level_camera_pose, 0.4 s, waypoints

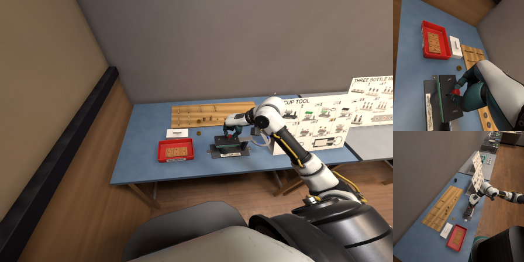R 154 502 393, -1 100 0, -87 -1 50, 3, tips 15 33 124, 16 57 125, 7 45 63, -10 43 56, -22 42 51. Base. Head -15 50. Camera 663, 0 77 64, 100 0 0
R538625348499600500413499550003t500500500i500500500m500500500r500500500l500500500 B500500500 E500500

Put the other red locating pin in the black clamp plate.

R538627348499600501413498550000t501509498i501492497l501499501
